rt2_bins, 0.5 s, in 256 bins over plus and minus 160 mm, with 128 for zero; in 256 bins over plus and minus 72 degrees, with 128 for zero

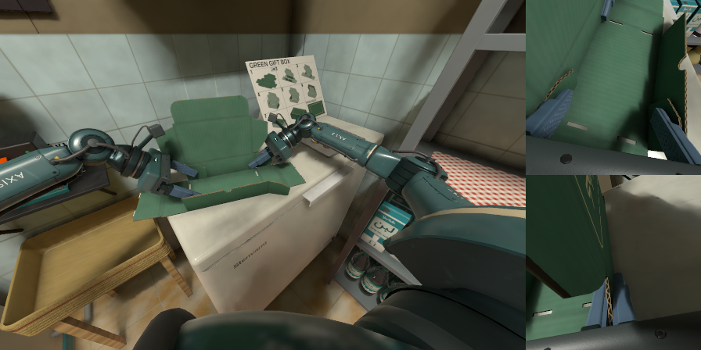R 541 -203 21, 10 86 -51, 99 -12 -1, 3. L 500 -20 39, -3 -73 -68, -100 4 1, 95. Base. Camera 107 -37 350, 70 -33 -63, -43 -90 0

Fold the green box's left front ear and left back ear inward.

0 128 128 128 128 128 128 255 129 142 137 128 128 128 65 128 128 128
